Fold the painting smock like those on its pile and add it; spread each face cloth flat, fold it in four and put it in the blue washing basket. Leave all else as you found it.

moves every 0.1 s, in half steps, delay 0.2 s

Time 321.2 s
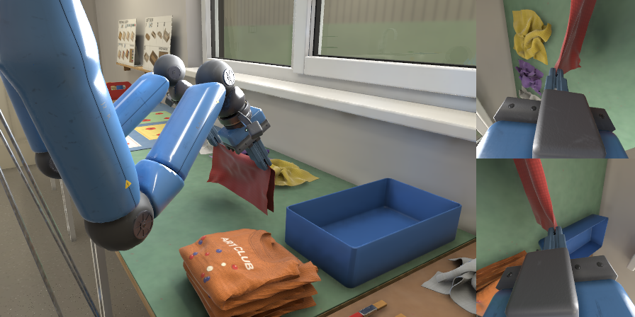C518 R515573452545585527572447544003e455566378 L485573499545585528428553455003e399568455

L500500500
hold
hold
hold
hold
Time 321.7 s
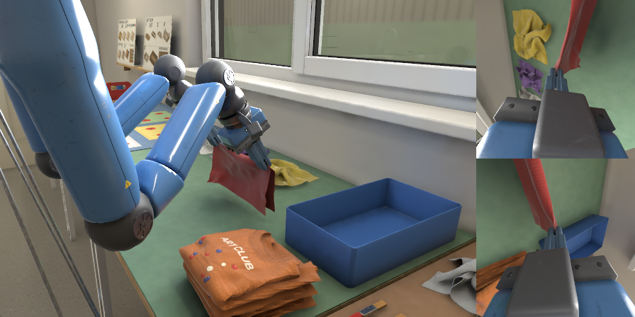C518 R515573452545585527572447544003e455566378 L485573499545585528428553455003e399568455

hold
hold
hold
hold
hold
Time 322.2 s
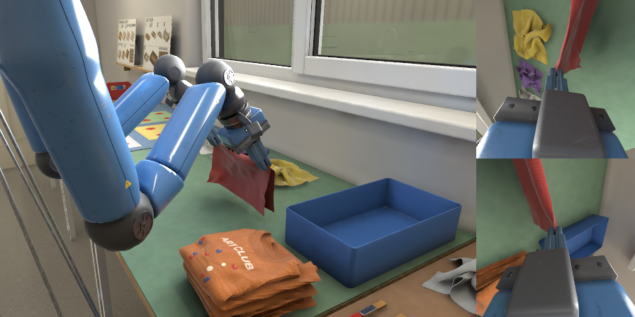C518 R515573452545585527572447544003e455566377 L485573499545585528428553455003e399568455

hold
hold
hold
hold
hold
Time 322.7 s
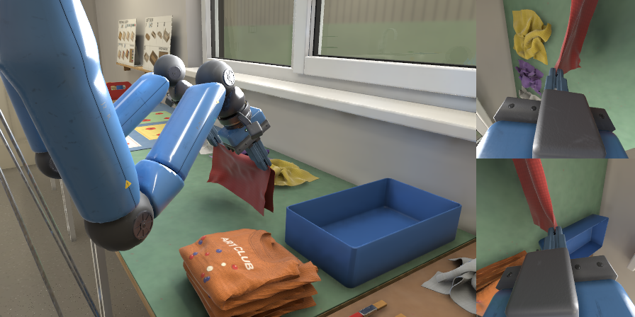C518 R515573452545585527572447544003e455566377 L485573499545585528428553455003e399568455

hold
hold
hold
hold
hold
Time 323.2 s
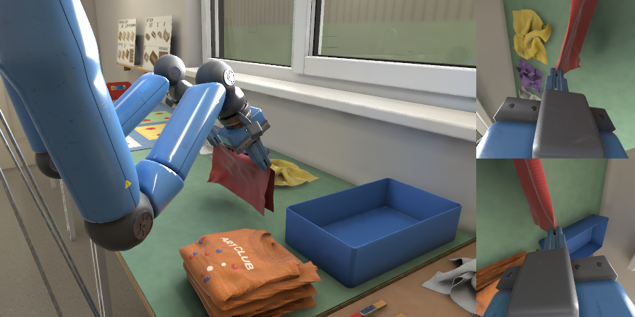C518 R515573452545585527572447544003e455566377 L485573499545585528428553455003e399568455

R496502497502500500500 L498502500500500498500
R493506495502500498500 L494508497
R489512492503500494500 L491512495503500496500
R487516490505500493500 L485516492505500493500
R484520487505500495500 L483520491505500493500
R482522487505500495500 L481522489505500493500
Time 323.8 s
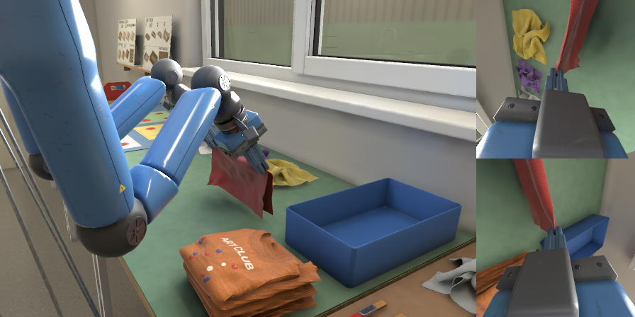C518 R513575451547583529571445543003e453567375 L484575498547583529429555456003e396569453

R480526487505500493500 L479524489505500493500
R478528486503498492500 L478528486503500492500
R474532484503498492500 L476532484503500492500
R472534484505500493500 L472534484505500493500
R470536481505500493500 L469536481505500493500
